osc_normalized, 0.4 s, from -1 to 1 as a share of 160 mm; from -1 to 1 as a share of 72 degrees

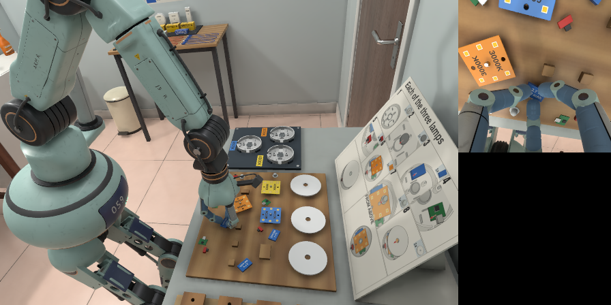R 401 -64 29, -1 0 -100, -29 -96 0, 13, tips 0 -14 144, 13 6 145, -14 6 145. Base. Camera 582 -529 617, -23 76 -61, 97 18 -14

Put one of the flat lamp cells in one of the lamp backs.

[0.009, 0.083, 0.223, 0.001, -0.009, 0.068, 1.00, 0.000, 0.000, 0.000, 0.000, 0.000, 0.000, 0.000, 0.000, 0.000, 0.000, 0.000, 0.000]
